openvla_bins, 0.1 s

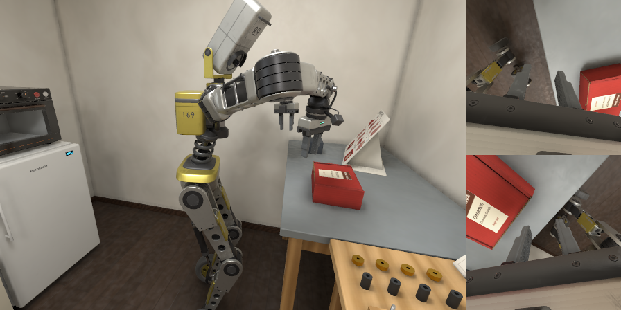R 258 -10 746, -2 91 41, -82 22 -53, 40. L 270 -138 1119, 7 96 27, 76 13 -64, 40. Base. Camera 418, 2 -95 -32

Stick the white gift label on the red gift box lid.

124 126 123 121 118 122 92 124 120 140 131 132 136 92 128 128 128
